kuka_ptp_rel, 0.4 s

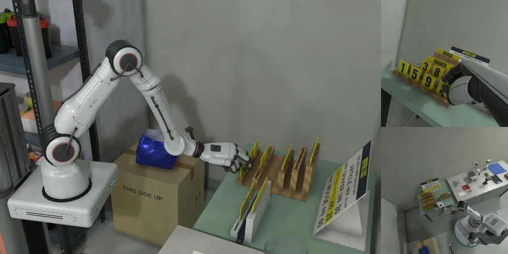R joints -36 36 123 43 -55 23, 639 342 906, 45 31 -84, 89 -6 45, 4, tips 27 83 165, 30 113 178, 5 102 178, -14 54 84, -30 54 77. Torso joints 573. Base. Camera 678 -1061 1849, -15 87 -48, 99 17 1

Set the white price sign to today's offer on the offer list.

PTP_REL {A1 0.17, A2 0.42, A3 -0.28, A4 -0.25, A5 -0.09, A6 0.19}
GRIP(0.0)
SET_index({index_x 0.0, index_y -9.0, index_z 0.0})
SET_middle({middle_x -0.8, middle_y -6.0, middle_z 0.2})
